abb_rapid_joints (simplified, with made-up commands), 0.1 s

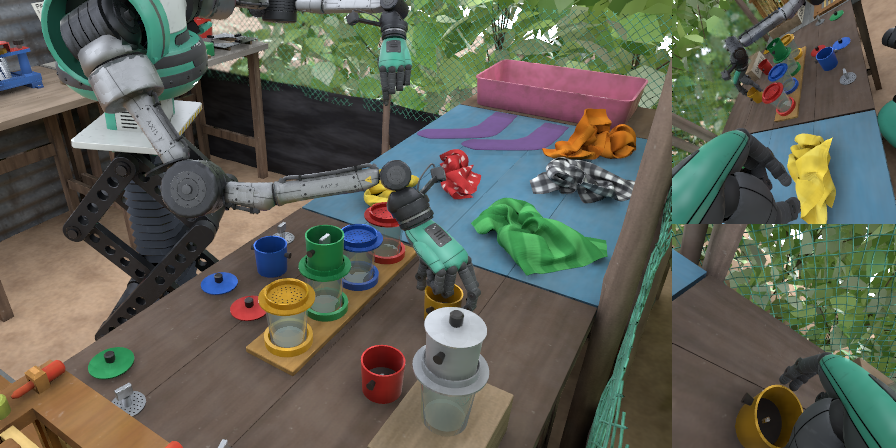R joints 32 22 -12 74 -2 -72 47, 601 -366 57, 0 -1 -100, 77 -64 1, 77, tips 15 2 125, 24 94 126, 7 94 126, -10 40 66, -21 40 59. L joints 73 52 -67 84 109 -77 -64, 507 196 221, 0 0 -100, 0 100 0, 5, tips 15 -32 124, 15 -61 125, 6 -44 74, -10 -40 66, -21 -39 60. Torso joints 298. Base. Camera 470 -1146 649, -6 86 -51, 100 6 -1
T_ROB_R: MoveAbsJ [31.7,21.6,-11.7,74.1,-2.3,-72.3,46.8], v10, fine, tool0;
T_ROB_R: g_MoveTo 77.2;
T_ROB_R: Set_thumb [15.1,1.5,124.8];
T_ROB_R: Set_index [23.7,93.6,125.9];
T_ROB_R: Set_middle [6.7,93.9,125.5];
T_ROB_R: Set_ring [-9.7,40.3,65.8];
T_ROB_R: Set_little [-21.0,39.6,59.4];
T_ROB_L: MoveAbsJ [72.9,52.1,-67.2,84.3,109.5,-76.6,-63.6], v10, fine, tool0;
T_ROB_L: g_MoveTo 4.9;
T_ROB_L: Set_thumb [14.8,-32.4,124.5];
T_ROB_L: Set_index [15.4,-61.2,125.4];
T_ROB_L: Set_middle [6.1,-43.5,73.8];
T_ROB_L: Set_ring [-10.1,-39.8,66.1];
T_ROB_L: Set_little [-21.5,-39.3,59.6];
Set_torso [298.4];
Set_base [0.0,0.0,0.0];

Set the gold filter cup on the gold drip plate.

T_ROB_R: MoveAbsJ [31.5,21.3,-11.8,73.0,-2.7,-70.9,47.2], v60, fine, tool0;
T_ROB_R: g_MoveTo 59.7;
T_ROB_R: Set_thumb [15.1,11.5,124.8];
T_ROB_R: Set_index [23.7,83.5,125.9];
T_ROB_R: Set_middle [6.7,81.9,125.5];
T_ROB_R: Set_ring [-9.8,40.2,65.4];
T_ROB_R: Set_little [-21.6,39.6,58.9];
T_ROB_L: g_MoveTo 5.1;
T_ROB_L: Set_thumb [15.0,-32.5,124.5];
T_ROB_L: Set_index [15.1,-61.9,125.3];
T_ROB_L: Set_middle [6.1,-43.5,74.0];
T_ROB_L: Set_ring [-10.1,-39.7,66.1];
T_ROB_L: Set_little [-21.1,-39.1,59.7];
Set_base [0.0,-0.1,0.0];
